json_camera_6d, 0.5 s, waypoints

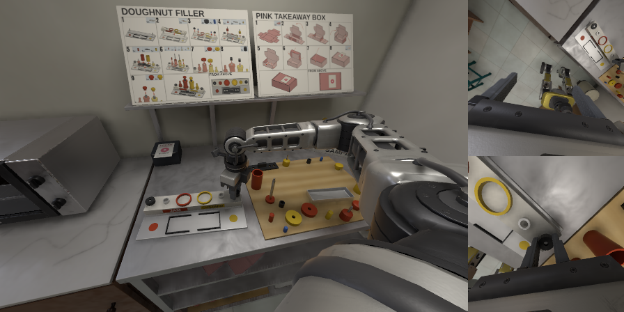R 5 128 545, 0 81 59, 45 -53 72, 25. L -335 1 27, 0 81 59, 79 -36 49, 110. Base. Head -38 36. Camera 485, 0 -81 -59
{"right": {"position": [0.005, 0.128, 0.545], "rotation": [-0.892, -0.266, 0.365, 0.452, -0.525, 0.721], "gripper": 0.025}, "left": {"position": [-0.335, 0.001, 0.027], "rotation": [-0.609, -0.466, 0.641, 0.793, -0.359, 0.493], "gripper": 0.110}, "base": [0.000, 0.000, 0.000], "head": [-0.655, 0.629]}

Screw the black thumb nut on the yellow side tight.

{"right": {"position": [0.005, 0.128, 0.545], "rotation": [-0.362, -0.548, 0.754, 0.932, -0.213, 0.292], "gripper": 0.000}, "left": {"position": [-0.335, 0.001, 0.027], "rotation": [-0.609, -0.466, 0.642, 0.793, -0.358, 0.493], "gripper": 0.110}, "base": [0.000, 0.000, 0.000], "head": [-0.654, 0.628]}
